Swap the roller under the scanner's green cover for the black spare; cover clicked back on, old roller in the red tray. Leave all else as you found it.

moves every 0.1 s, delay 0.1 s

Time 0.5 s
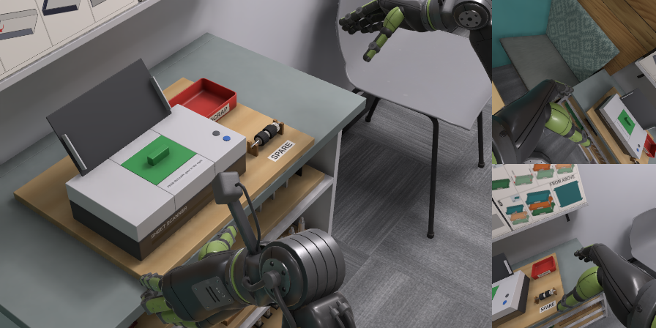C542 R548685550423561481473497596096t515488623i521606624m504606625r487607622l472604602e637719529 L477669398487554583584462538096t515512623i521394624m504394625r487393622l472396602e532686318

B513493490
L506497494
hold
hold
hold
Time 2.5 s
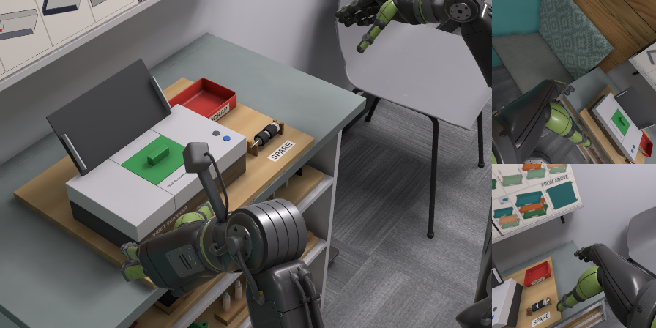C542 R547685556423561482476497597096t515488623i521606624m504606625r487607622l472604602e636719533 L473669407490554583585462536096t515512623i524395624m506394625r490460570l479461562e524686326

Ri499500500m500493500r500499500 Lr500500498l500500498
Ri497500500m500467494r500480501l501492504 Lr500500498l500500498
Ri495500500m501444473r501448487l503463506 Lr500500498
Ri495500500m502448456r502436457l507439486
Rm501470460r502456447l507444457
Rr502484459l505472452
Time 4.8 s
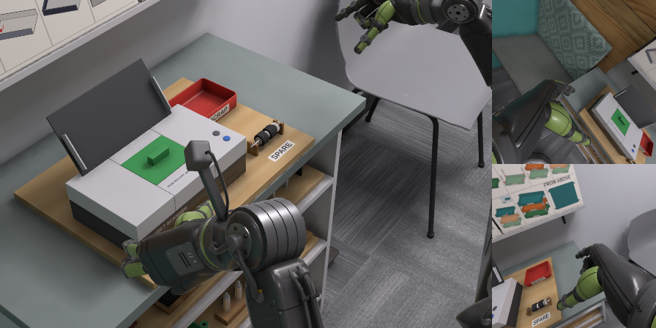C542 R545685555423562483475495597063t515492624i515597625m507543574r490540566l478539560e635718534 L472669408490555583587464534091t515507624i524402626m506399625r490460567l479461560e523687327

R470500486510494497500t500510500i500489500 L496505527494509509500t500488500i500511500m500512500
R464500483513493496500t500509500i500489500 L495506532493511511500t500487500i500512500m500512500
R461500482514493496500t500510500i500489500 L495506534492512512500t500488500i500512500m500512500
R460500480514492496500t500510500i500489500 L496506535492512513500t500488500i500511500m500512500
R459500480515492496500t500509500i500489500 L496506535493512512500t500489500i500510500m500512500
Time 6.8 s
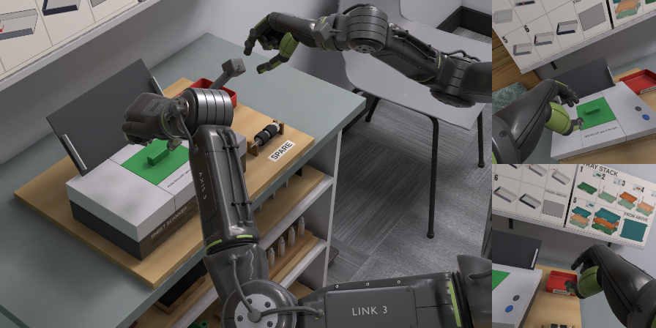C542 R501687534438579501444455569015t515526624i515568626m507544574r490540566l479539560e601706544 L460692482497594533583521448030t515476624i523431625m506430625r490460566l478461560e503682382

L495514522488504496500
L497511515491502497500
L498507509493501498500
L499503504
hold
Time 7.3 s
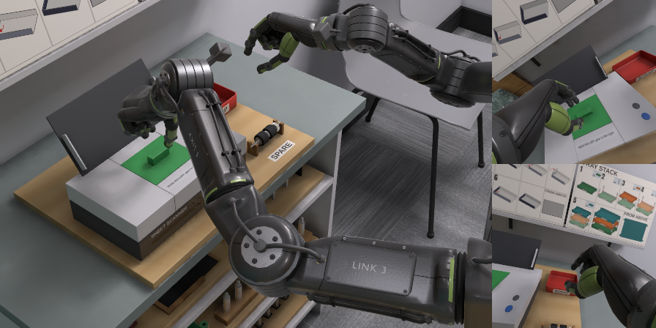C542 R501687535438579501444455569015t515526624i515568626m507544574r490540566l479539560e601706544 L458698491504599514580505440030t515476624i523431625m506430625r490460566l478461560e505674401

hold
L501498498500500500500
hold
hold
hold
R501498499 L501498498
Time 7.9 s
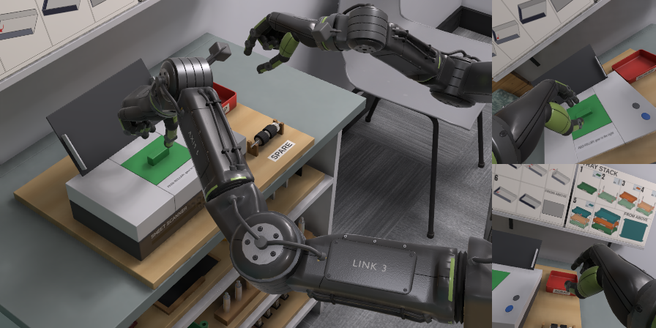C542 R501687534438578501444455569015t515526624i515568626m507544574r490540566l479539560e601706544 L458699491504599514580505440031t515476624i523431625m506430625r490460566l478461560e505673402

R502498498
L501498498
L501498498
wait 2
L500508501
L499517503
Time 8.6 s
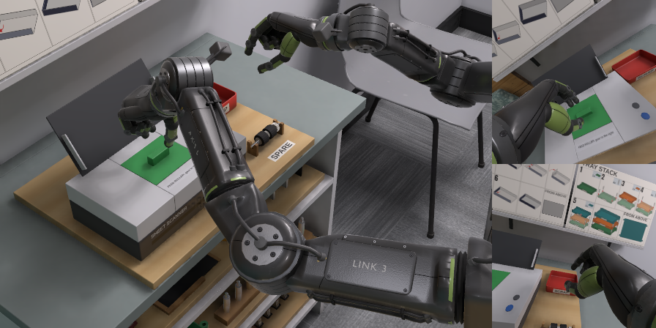C542 R502687534438579501444455569015t515526624i515568626m507544574r490540566l479539560e601706544 L459698491504599514580505440031t515476624i523431625m506430625r490460566l478461560e505673402

L499520503
L499517501t500494500i500504500m500505500
L500514500
L501513499m500505500
L501507499t500495500i500504500m500505500
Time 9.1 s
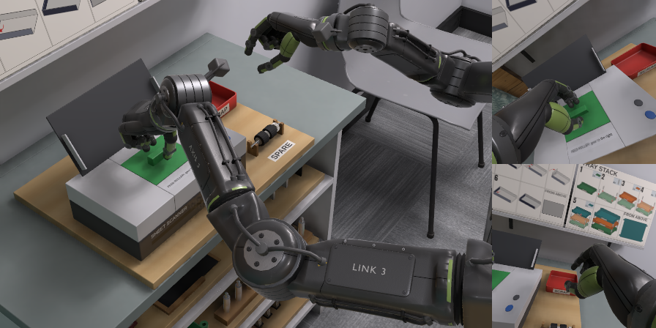C542 R501687534438579501444455569015t515526624i515568626m507544574r490540566l479539560e601706544 L458708493504599514580505440024t515472625i523433625m506434625r490460566l478461560e506678403

Lt500496500i500504500m500505500
L501499498t500496500m500505500
Lt500495500i500504500m500505500
Lt500495500i500504500m500500499
Lt500495500i501500500m500500499
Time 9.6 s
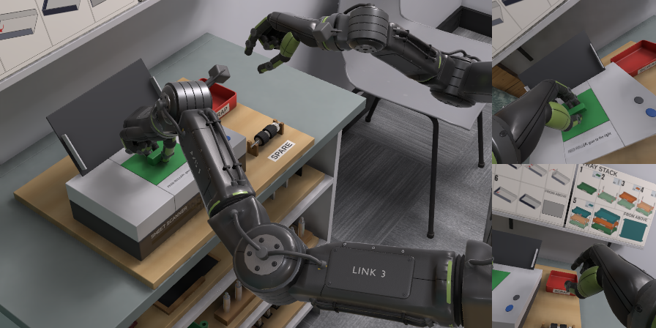C542 R501687534438579501444455569015t515526624i515568626m507544574r490540566l479539560e601706544 L458710493504599514580505440013t515466625i523438625m506439626r490460566l478461560e507679402

Lt501489496i499505498m500507497r500500499
Lt504467483i497517493m499520491r500500497l501500498
Lt508451465i495528486m498529483
Lt510448459i495531484m498531480r500500497l501499497
Lt510448459m498531480r500500497l501500497
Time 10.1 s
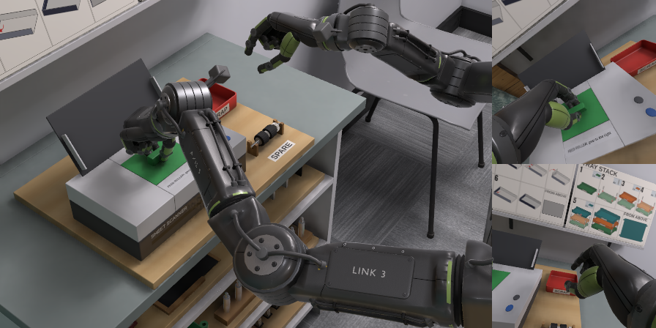C542 R501687534438579501444455569015t515526624i515568626m507544574r490540566l479539560e601706544 L458710492504599514580505440007t515462624i523440625m506440625r490460564l479461558e507679402

L501498499r500500497
L501494499r500500497l500500498
L501490499r500500497l500500498
L501487499
L501483499r500499497l500499498
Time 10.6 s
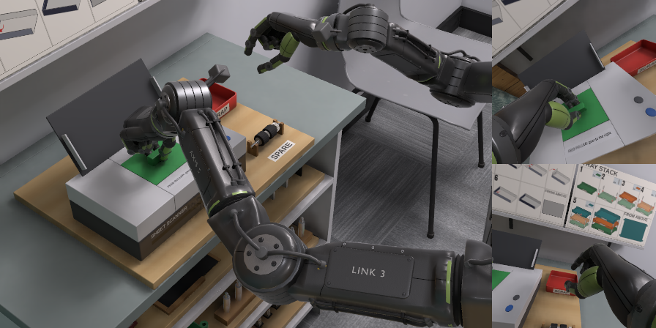C542 R501687534438579501444455569015t515526624i515568626m507544574r490540566l479539560e601706544 L458710492505599513580504440007t515462624i523440625m506440625r490460560l479461554e507679402

R502497498 L501484498
L501490498
L500491499r500499499l500499499
L500491499
hold
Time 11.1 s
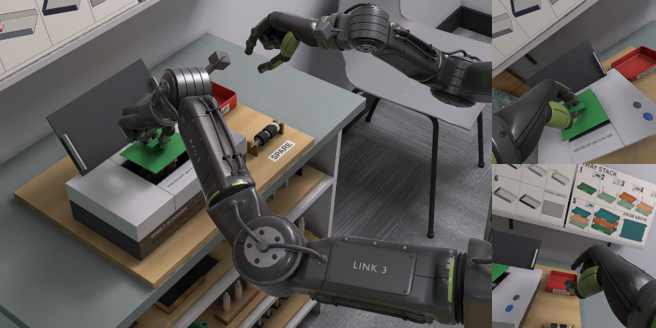C542 R502687534438579501444455569015t515526624i515568626m507544574r490540566l479539560e601706544 L458703493504599514580505440006t516462624i523440625m506440625r490459557l479459552e506676403

L501497498i495530483r499499499l500499499
hold
hold
R492501492500499497500 L497498492503502502500t509450462i495529485m498529482r500498499
R484503484500499494500 L492496485506504503500t507455469i496525488m498526485e494506478
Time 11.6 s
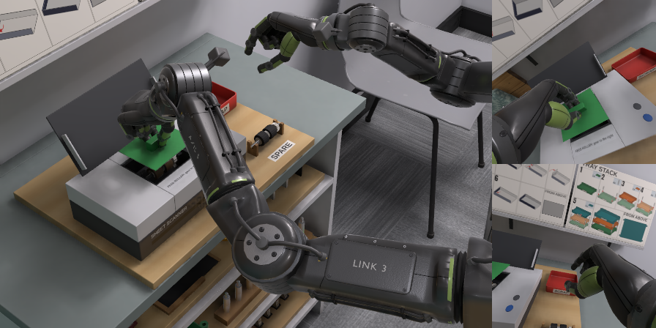C542 R501687534438579501444455569015t515526624i515568626m507544574r490540566l479539560e601706544 L458702493504599514579506439006t516462624i523440625m506440625r490458556l478458551e506675403

R474503474500498491500 L487495477509506504500t505460476i497522490m499522488l500500499
R468505469500497488500 L485494472511508506500t504467482i497518492m498519490r500499499
R463507465500496486500 L483495470513509507500t502473488i495514495m499516493
R461508462500496484500 L483495469514509508500t505477491i492508497m501513494
R460509462500496483500 L483496469515509508500t506479492i496509497m504511495
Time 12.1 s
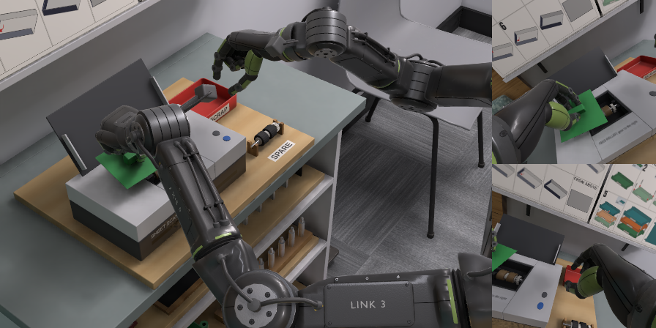C542 R485692519457590498432469566015t515526624i515568626m507544574r490540566l479539560e579703536 L449699480497594533569526432008t513464624i525441625m503441625r490456555l478458550e503682386

R461510463500496483500 L483497470515510507500t504481493i498509497m501510496r500500501
R463513466500497483500 L485498474513509507500t503482493i498508497l501500501
R466515469501498482500e463469469 L487498478511507506500t502482494m500509497
R472515475500498484500e469466474 L491498483508506505500t502483494m499508496
R478513482500499486500 L494499488506504504500
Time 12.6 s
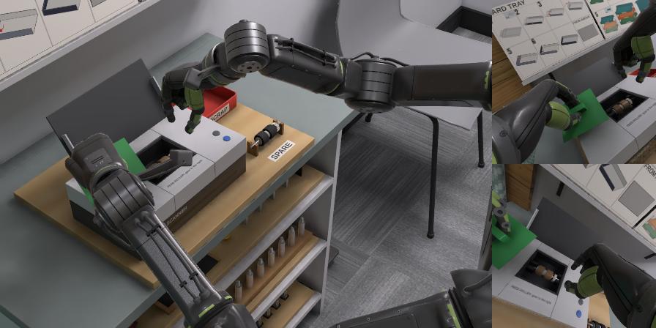C542 R466699501489599497422493562015t515526624i515568626m507544574r490540566l479539560e554691518 L441698467493583555554550432009t515464624i523440625m506441626r490456556l478458551e506691372

R484511487500499489500 L498498495t502484494i499508497m500508496
R490507491500499493500
R496503497499500497500 L502498500500500500500m500507497
L502499501i499507498
Lt501484495
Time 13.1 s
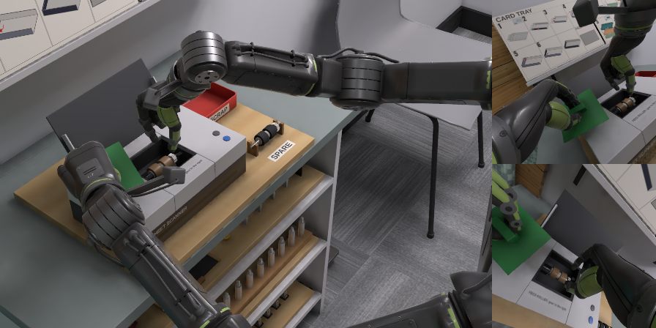C542 R460704495505600497421506561015t515526624i515568626m507544574r490540566l479539560e545681507 L439698465492580559550554433009t515465624i523440625m506441625r490456556l478458551e507693370

hold
hold
hold
L502498501
R502499501 L503498502
hold
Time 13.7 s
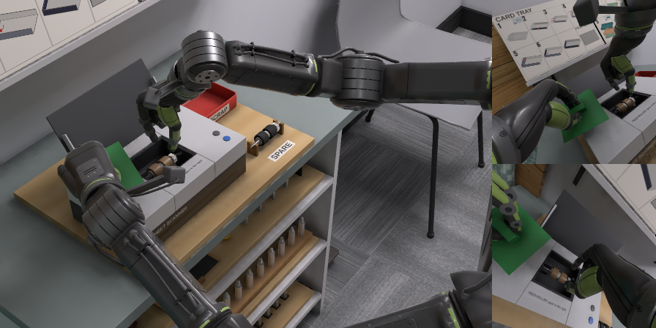C542 R460704495504600496421505561015t515526624i515568626m507544574r490540566l479539560e545681507 L439698465492581559551554433009t515464624i524440625m506441626r490456556l478458551e507693370

hold
L501499500
hold
R501503499
R499510496
R497515495
R497516495
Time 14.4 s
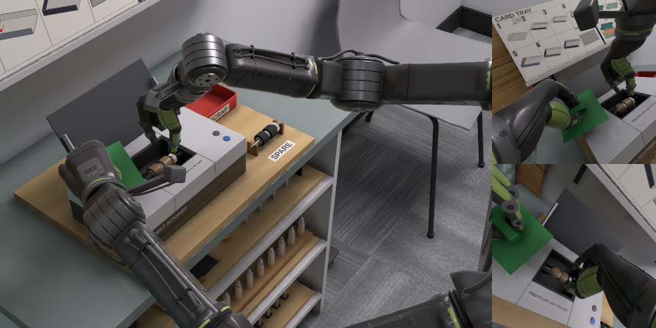C542 R460706495504600496421505561015t515526624i515568626m507544574r490540566l479539560e545682507 L440698465492581559550554433009t515464624i524440625m506441626r490456556l478458551e507693370

R499516497501501500500
R500515498
R501513499t500505500i500494500
R501511500
R501508500t500505500i500494500
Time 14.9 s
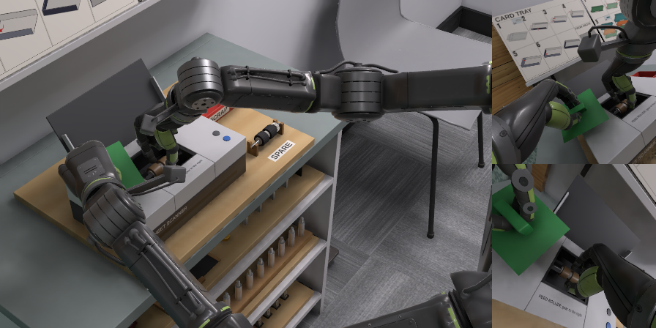C542 R458715493504600497421505562014t515527624i515567626m507544574r490540566l479539560e546686505 L440698465492581559550554433009t515464624i524440625m506441626r490456556l478458551e507693370

R502504500t500505500i500499499
Rt500504499i501492498
Rt501512496i502483495m500500497r500500498l500500498
Rt502513496i503482495r500500497l500500497
Rt501511496i502484495m500500497l501500497
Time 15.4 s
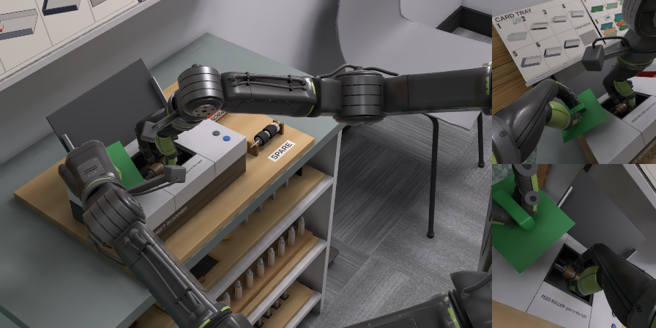C542 R458717493504600497421505562007t515532624i515564626m507544574r490540566l479539559e546687504 L440698465492581559550554433009t515464624i524440625m506441626r490456556l478458551e507693370

Rt502514495i503483494m500500497r500500497l501500497
Rt502516494i503481493m500500497r500500497
Rt502519494i504478492m500500497l500500497
R502494500t502522492i504475490m500500497r500500497
R502487500t503523491i505474489m500500497l500500498
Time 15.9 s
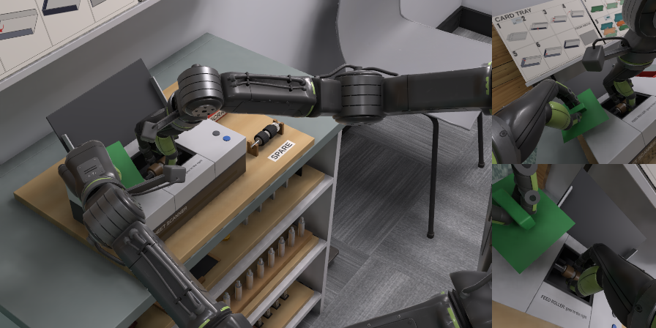C542 R458718493504600497421505562006t515533624i516562626m507544569r490540561l479539555e546687504 L439698465492581559550554433009t515464624i524440625m506441626r490456556l478458551e507693370

R501478500m500500497r500501497l500501498
R501472499i501473488m500500497
R505469505500500503500t501516495i503481493m500500497
R512467515502500507500t500509497i502488496r499501498l500501499e506495521
R518473526503501511500m500501498e516506533
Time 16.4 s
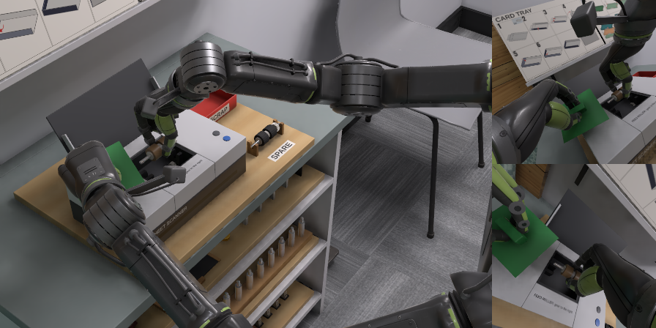C542 R459705494501600498421502562005t516533624i515561625m507544564r491540558l479540552e545683506 L439698465492580559551554433009t515464624i524440625m506441626r490456556l478458551e507693370

R524485533504502514500t501512497i503486496l500501499e526518539
R527494537505502516500t501515496i503484495r500502499l500501499 Lt500484494i498508497m500506498
R527497537505502517500t502518494i503481493
R526498537505502517500t502520493i503479492
R525498538505502517500t502522492i503477490
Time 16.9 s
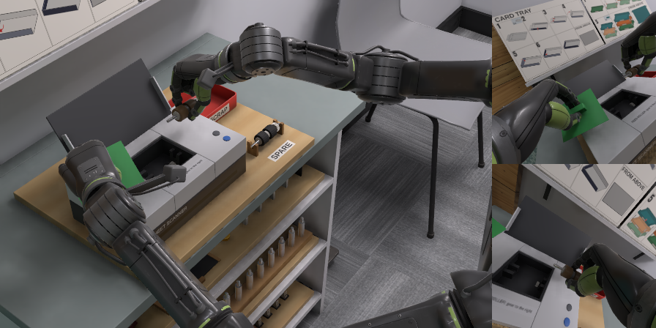C542 R472699515470595507428472563006t515532624i516561626m507545562r490543556l478541551e564694529 L440698465492581559550554433009t514464624i523440625m506440626r490456556l478458551e507693370

R523501541506502516500t502520493i503479492
R520505544507502515500t501512496i501486495e546512527
R512510546507501512500t501511497i502488496
R504515547507501508500t501511497
R497518543507502504500t501513497i502487496
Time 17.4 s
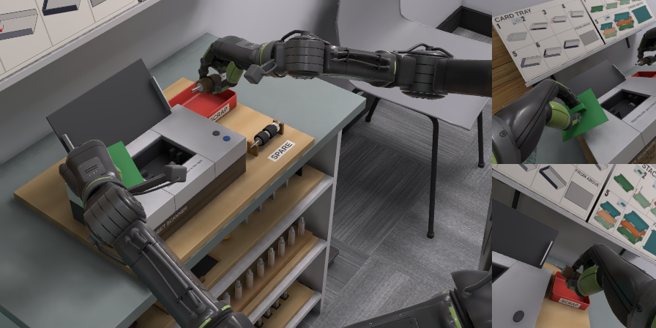C542 R479702537449584518438450561007t515531624i515560625m507545562r490543556l478541551e584700541 L440698466492581559550554433009t514464624i523440625m506440626r490456556l478458551e507693371

R492518536506501501500t502516495i503485494
R491515527504501500500t502518494i503482493
R493510519503501500500t502520493i503480492
R496505511502501500500t503523492i504478491
R499501505t502515495i503484494 Lt502485495m500508497
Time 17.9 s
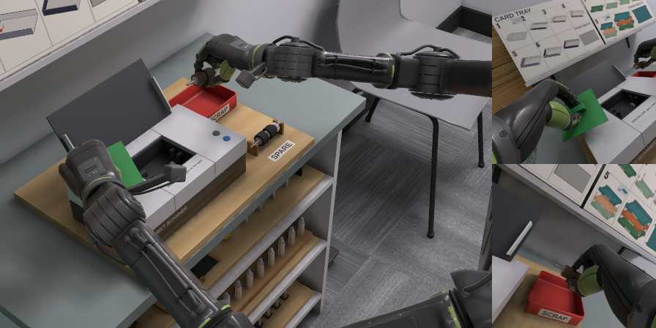C542 R475710554448582526440444557006t515532624i516560625m507545562r490543556l478541551e588702543 L440698466492581559550554433009t514464624i523440625m506440626r490456556l478458551e507693371

R501499500t501511497i501489496
hold
hold
hold
hold
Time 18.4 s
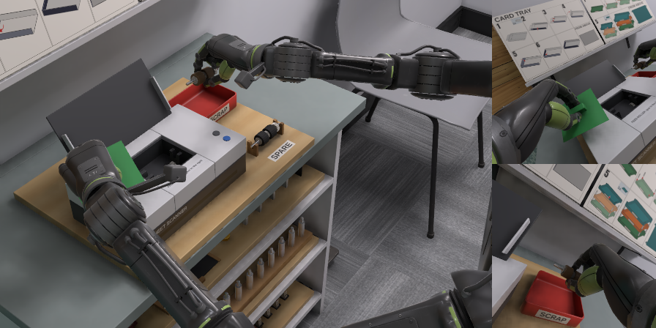C542 R474710554448581526441444558007t515531624i515561625m507545562r490543556l478541551e588702542 L440698466492581559550554433009t515464624i523440625m507440626r490456556l478458551e507693371

R500498498
hold
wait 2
R499503500500499497500
R497509501499499493500
R495516503497499488500e487491499
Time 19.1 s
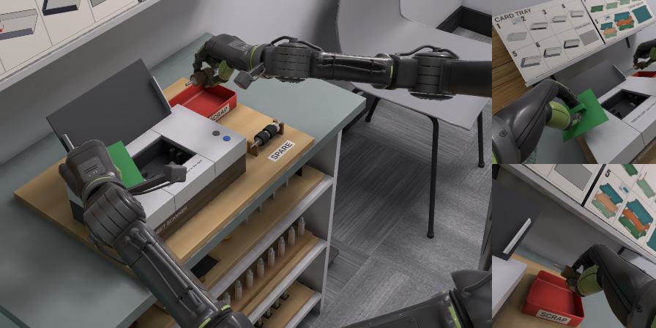C542 R474712554451583526439446557007t515531624i516561625m507545562r490543556l478541551e587701542 L440698466492581559550554433009t515464624i523440625m507440626r490456556l478458551e507693371

R493520504496499486500e483489498
R493520504497498486500t501513496i502487496
R495519502497498488500t502515495i503484495
R497517502498499491500t502518494i503482493
R498516501499500494500t502515495i503484494
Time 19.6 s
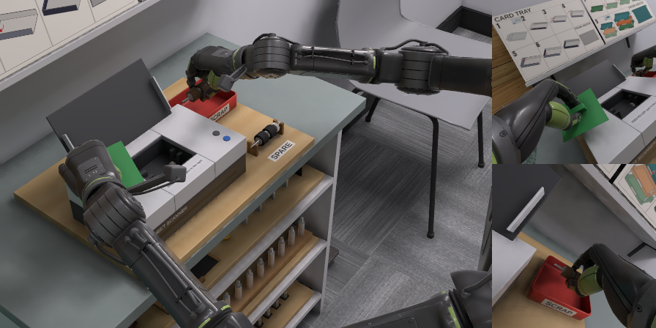C542 R471723556471594519426465558006t515532624i516561625m507545562r490543556l478541551e579697540 L440698466492581559550554433009t515464624i523440625m507440626r490456556l478458551e507693371

R499515500500500496500t501511497i501488496
R500513500
R501507500t501508498i501493498m500500502r500499502l500499501
Rt500502499i500500499m499499506r500499503l501498505
Rt501497500i500504500m499497508r500498508l501497506 Lt502484494i500507498m499508496
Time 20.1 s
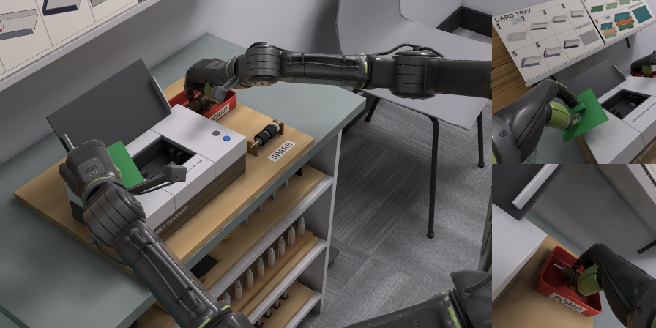C542 R471730557476595519425469558007t515531624i515561625m507545563r490542556l478541551e578698539 L440698466492581559550554433009t515464624i523440625m507440626r490456556l478458551e507693370

Rt500496500i499504500m499499509r500499505l501499507
Rt500495501i499504500m500500506
Rr500500502
Rt500495501m500500502r500500502
Ri500499500l500500501
